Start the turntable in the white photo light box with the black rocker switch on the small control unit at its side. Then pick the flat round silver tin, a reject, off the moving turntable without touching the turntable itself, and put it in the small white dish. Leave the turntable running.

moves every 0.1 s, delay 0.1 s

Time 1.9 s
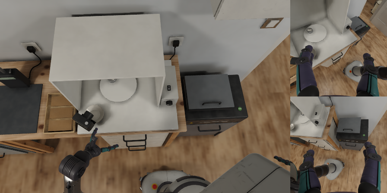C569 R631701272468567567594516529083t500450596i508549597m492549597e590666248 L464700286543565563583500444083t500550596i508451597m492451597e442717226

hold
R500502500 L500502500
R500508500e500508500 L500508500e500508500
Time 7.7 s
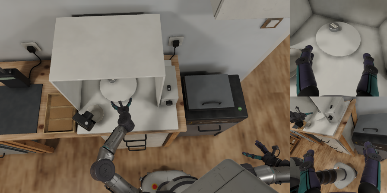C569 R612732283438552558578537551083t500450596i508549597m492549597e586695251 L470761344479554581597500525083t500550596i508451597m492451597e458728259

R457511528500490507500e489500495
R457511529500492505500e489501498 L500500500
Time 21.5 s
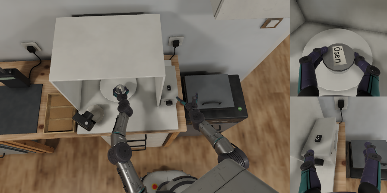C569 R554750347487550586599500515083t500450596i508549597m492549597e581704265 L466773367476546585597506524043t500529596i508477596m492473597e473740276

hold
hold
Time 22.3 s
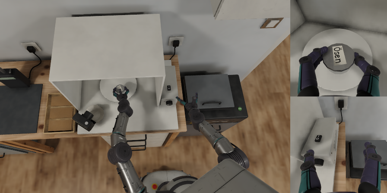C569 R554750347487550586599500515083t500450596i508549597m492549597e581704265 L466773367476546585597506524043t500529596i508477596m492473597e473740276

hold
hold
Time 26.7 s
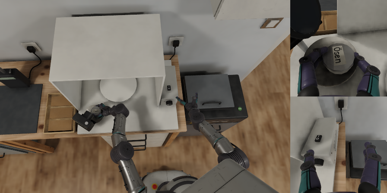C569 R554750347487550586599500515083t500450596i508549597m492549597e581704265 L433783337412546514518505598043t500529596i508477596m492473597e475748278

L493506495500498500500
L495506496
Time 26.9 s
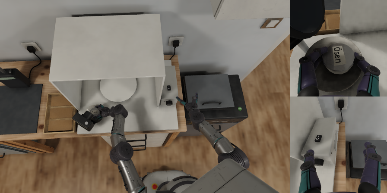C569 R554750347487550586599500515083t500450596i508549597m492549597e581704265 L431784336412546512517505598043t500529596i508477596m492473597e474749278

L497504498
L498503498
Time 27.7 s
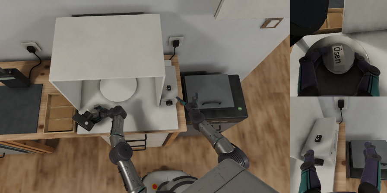C569 R554750347487550586599500515083t500450596i508549597m492549597e581704265 L430786335412546512516505599043t500529596i508477596m492473597e473750277

hold
hold
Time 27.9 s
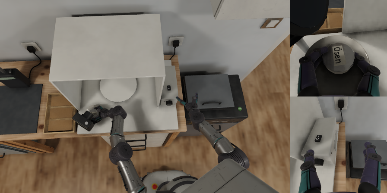C569 R554750347487550586599500515083t500450596i508549597m492549597e581704265 L430786335412546512516505599043t500529596i508477596m492473597e473750277

hold
hold
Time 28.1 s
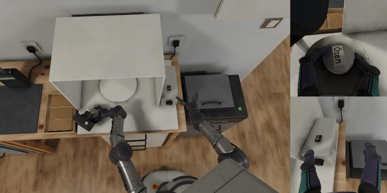C569 R554750347487550586599500515083t500450596i508549597m492549597e581704265 L430786335412546512516505599043t500529596i508477596m492473597e473750277

hold
hold
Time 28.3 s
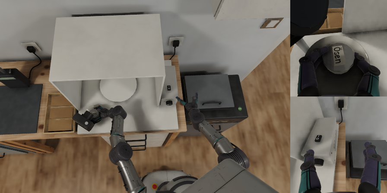C569 R554750347487550586599500515083t500450596i508549597m492549597e581704265 L430786335412546512516505599043t500529596i508477596m492473597e473750277

hold
hold
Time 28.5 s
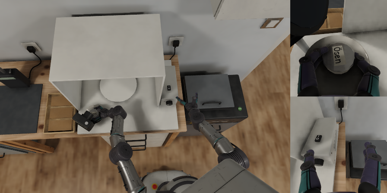C569 R554750347487550586599500515083t500450596i508549597m492549597e581704265 L430786335412546512516505599043t500529596i508477596m492473597e473750277

hold
hold
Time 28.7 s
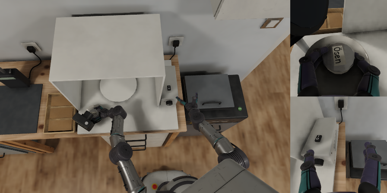C569 R554750347487550586599500515083t500450596i508549597m492549597e581704265 L430786335412546512516505599043t500529596i508477596m492473597e473750277

hold
hold
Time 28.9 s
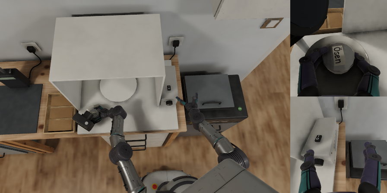C569 R554750347487550586599500515083t500450596i508549597m492549597e581704265 L430786335412546512516505599043t500529596i508477596m492473597e473750277

hold
hold
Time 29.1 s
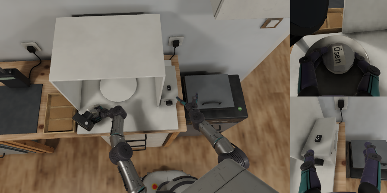C569 R554750347487550586599500515083t500450596i508549597m492549597e581704265 L430786335412546512516505599043t500529596i508477596m492473597e473750277

hold
hold
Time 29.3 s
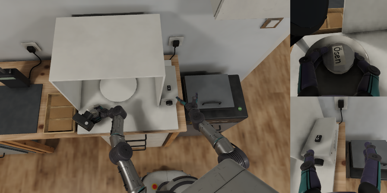C569 R554750347487550586599500515083t500450596i508549597m492549597e581704265 L430786335412546512516505599043t500529596i508477596m492473597e473750277

hold
hold
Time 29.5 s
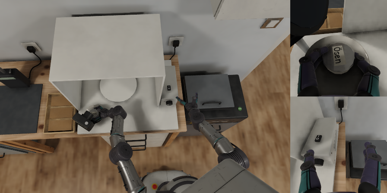C569 R554750347487550586599500515083t500450596i508549597m492549597e581704265 L430786335412546512516505599043t500529596i508477596m492473597e473750277

hold
hold
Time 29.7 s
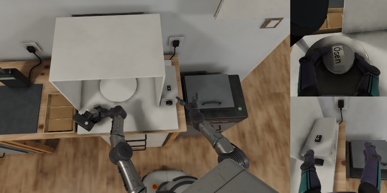C569 R554750347487550586599500515083t500450596i508549597m492549597e581704265 L430786335412546512516505599043t500529596i508477596m492473597e473750277

Lt500494500i500503500m500508499
Lt500499500i500501500m500501500
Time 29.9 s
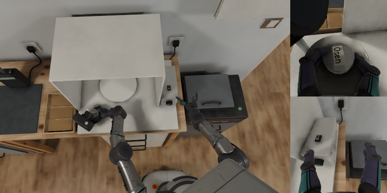C569 R554750347487550586599500515083t500450596i508549597m492549597e581704265 L430786335412546512516505599043t500529596i508477596m492473597e473750277

Lt500501500i500499500m500499500
hold
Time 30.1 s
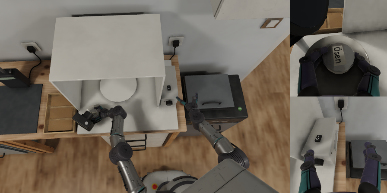C569 R554750347487550586599500515083t500450596i508549597m492549597e581704265 L430786335412546512516505599045t500531596i508477596m492472597e473750277

Lt500501500i500498500m500499500
Li500498500m500499500
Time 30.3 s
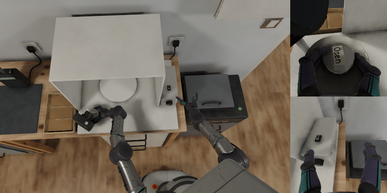C569 R554750347487550586599500515083t500450596i508549597m492549597e581704265 L430786335412546512516505599046t500531596i508476596m492471597e473750277

Lt500504500i500494500m500496500
Lt500505500i500488500m500495500
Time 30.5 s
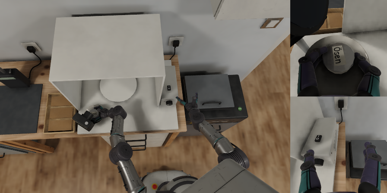C569 R554750347487550586599500515083t500450596i508549597m492549597e581704265 L430786335412546512516505599047t500532596i508476596m492470597e473750277

Lt500503500i500486500
Lt500501500i500492500
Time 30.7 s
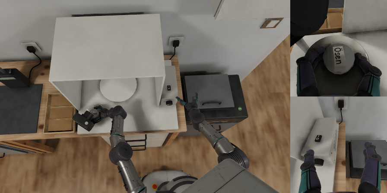C569 R554750347487550586599500515083t500450596i508549597m492549597e581704265 L430786335412546512516505599055t500535596i508469597m492467597e473750277

Li500499500
hold
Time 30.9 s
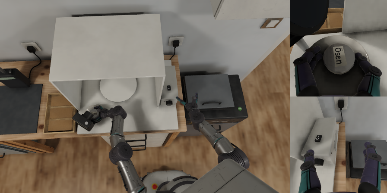C569 R554750347487550586599500515083t500450596i508549597m492549597e581704265 L430786335412546512516505599058t500535596i508463597m492466597e473750277

L502499499i500502500
L507496499
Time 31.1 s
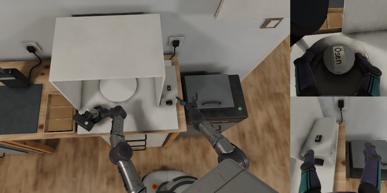C569 R554750347487550586599500515083t500450596i508549597m492549597e581704265 L430786335412546512516505599058t500535596i508465597m492466597e473750277

L514492498500501500500
L521488498500504499500
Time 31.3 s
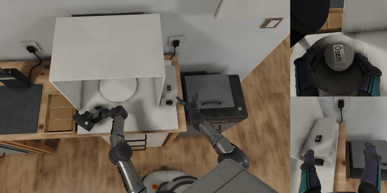C569 R553750347487550586599500515083t500450596i508549597m492549597e581704265 L432785335412546512516505599058t500535596i508465597m492466597e473749277

L526484499501506498500
L532479500501510497500
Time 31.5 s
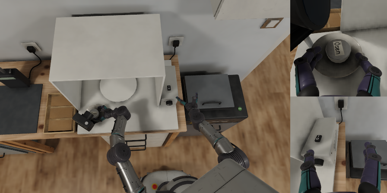C569 R554750347487550586599500515083t500450596i508549597m492549597e581704265 L437782335413547515520505598058t500535596i508465597m492466597e472745276

L534477500500512497500t500503500i500497500m500496500
L532477501501513497500t500507500i500493500m500493500
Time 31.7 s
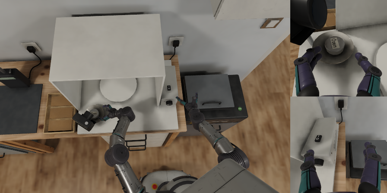C569 R554750347487550586599500515083t500450596i508549597m492549597e581704265 L445777335416548523528504596058t500535596i508465597m492466597e470739274

L528480502501513497500t500510500i500490500m500490500
L523483502500511497500t500510500i500489500m500489499
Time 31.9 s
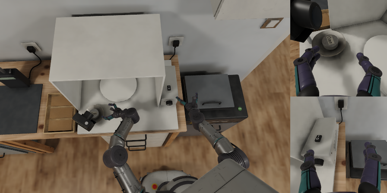C569 R554750347487550586599500515083t500450596i508549597m492549597e581704265 L452773335419550532538502593067t500540596i508461597m492461597e469734272

L519485502500510497500t500508500i500492500m500491499
L515488502501508498500t500505500m500495500
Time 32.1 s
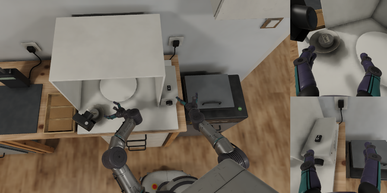C569 R554750347487550586599500515083t500450596i508549597m492549597e581704265 L456769336423552538545501589081t500546596i508453597m492454597e469731271

L510492501501506498500m500498500
L505496500500503499500
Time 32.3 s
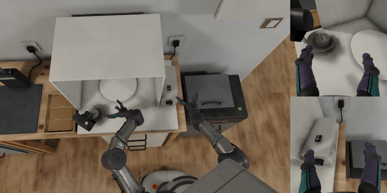C569 R554750347487550586599500515083t500450596i508549597m492549597e581704265 L460767336426552543550500586083t500549596i508451597m492450597e468729270

hold
hold
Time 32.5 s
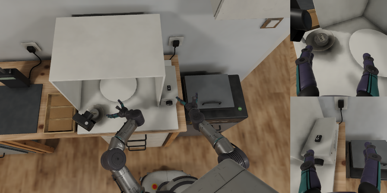C569 R554750347487550586599500515083t500450596i508549597m492549597e581704265 L460766336427553544552500586083t500550596i508451597m492451597e468729269

hold
hold
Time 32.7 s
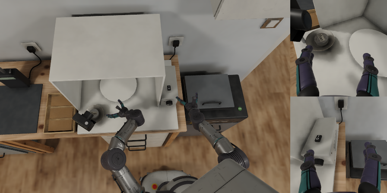C569 R554750347487550586599500515083t500450596i508549597m492549597e581704265 L460766336427553544552500586083t500550596i508451597m492451597e468729269

hold
hold
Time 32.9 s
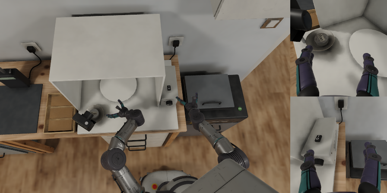C569 R554750347487550586599500515083t500450596i508549597m492549597e581704265 L460766336427553544552500586083t500550596i508451597m492451597e468729269

hold
hold
